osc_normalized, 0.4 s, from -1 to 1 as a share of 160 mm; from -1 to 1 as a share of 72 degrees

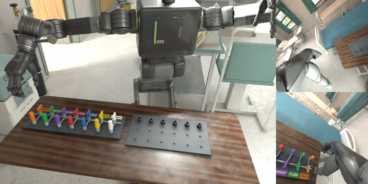R 355 -579 1027, 1 0 -100, 90 -44 1, 61, tips 15 9 125, 24 84 126, 6 85 125, -10 40 66, -22 39 60. L 352 267 1226, 0 0 -100, -100 0 0, 96, tips 15 12 123, 21 -106 124, 4 -106 125, -13 -107 122, -28 -104 102. Base. Camera 1052 -239 1476, -82 8 -57, 9 100 0

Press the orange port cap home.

[-0.240, 0.099, 0.091, 0.000, 0.000, 0.000, -0.26, 0.000, 0.000, 0.000, 0.000, 0.000, 0.000, 0.000, 0.000, 0.000, 0.000, 0.000, 0.000, 0.000, 0.000, 0.000, -0.006, 0.000, 0.002, 0.000, 0.000, 0.000, -1.00, 0.000, 0.000, 0.000, 0.000, 0.000, 0.000, 0.000, 0.000, 0.000, 0.000, 0.000, 0.000, 0.000, 0.000, 0.000, 0.000, 0.000, 0.000]
